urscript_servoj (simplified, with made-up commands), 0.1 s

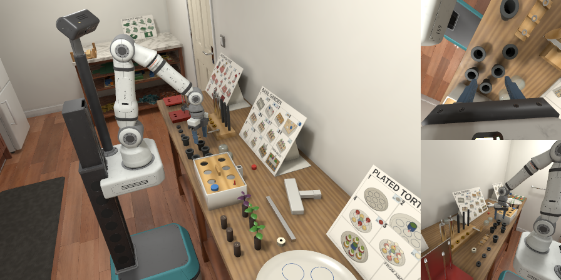R joints 10 3 137 -1 40 43, 380 -60 119, 0 -1 -100, 80 60 -1, 62. Torso joints 511. Base. Camera 87 -1404 920, 21 83 -51, 95 -30 -10
servoj([0.1789, 0.0457, 2.3894, -0.0137, 0.7046, 0.7551])
rq_move(111)
set_torso([0.511])
set_base([0.000, 0.000, 0.0000])

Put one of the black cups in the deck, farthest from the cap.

servoj([0.0102, 0.0777, 2.3995, -0.0025, 0.6590, 0.8605])
set_base([0.000, 0.000, -0.0001])
